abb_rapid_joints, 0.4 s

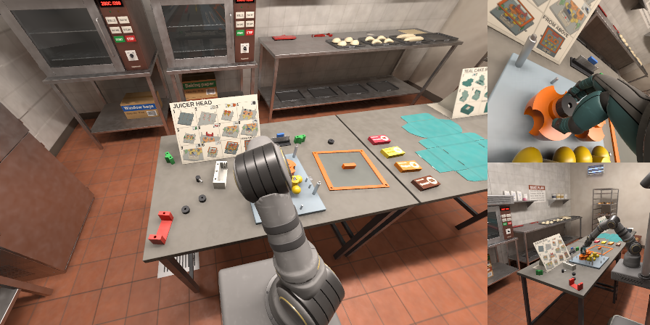R joints -31 35 -42 109 31 13 1, 544 -69 86, -3 2 -100, 88 -47 -3, 37, tips 13 15 104, 17 66 106, 3 64 105. Torso joints 591. Base. Head -12 47. Camera 18 142 713, 67 -14 -73, -20 -98 0
MoveAbsJ [-30.9,35.0,-42.3,108.7,30.7,13.1,0.7], vmax, fine, tool0;
g_MoveTo 36.8;
Set_thumb [12.6,15.5,104.3];
Set_index [17.5,65.9,105.9];
Set_middle [3.0,64.0,105.4];
Set_torso [590.5];
Set_base [0.0,0.0,0.0];
Set_head [-11.5,46.9];

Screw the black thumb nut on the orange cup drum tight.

MoveAbsJ [21.0,29.3,6.1,104.6,49.5,21.7,-76.2], vmax, fine, tool0;
g_MoveTo 34.4;
Set_thumb [12.7,14.8,104.4];
Set_index [17.4,62.4,104.8];
Set_middle [3.5,62.7,105.0];
